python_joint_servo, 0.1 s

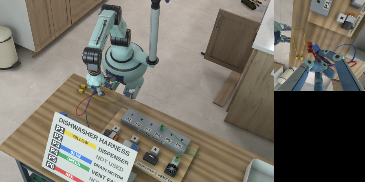R joints -17 20 65 0 88 30, 493 161 207, -9 4 -99, 97 -22 -10, 13, tips 0 28 102, 10 0 146, -4 -1 144. Torso joints 152. Base. Camera 1374 736 1333, -64 -26 -72, -46 88 9
arm.servo_j([-0.303, 0.353, 1.142, 0.006, 1.535, 0.527])
arm.gripper.move(0.013)
arm.move_thumb(0.000, 0.028, 0.102)
arm.move_index(0.010, 0.000, 0.146)
arm.move_middle(-0.004, -0.001, 0.144)
torso.move(0.152)
base.move(0.000, 0.000, 0.000)

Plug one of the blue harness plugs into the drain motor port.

arm.servo_j([-0.311, 0.338, 1.203, -0.125, 1.514, 0.259])
arm.gripper.move(0.012)
arm.move_index(-0.001, 0.000, 0.141)
arm.move_middle(0.012, -0.005, 0.134)
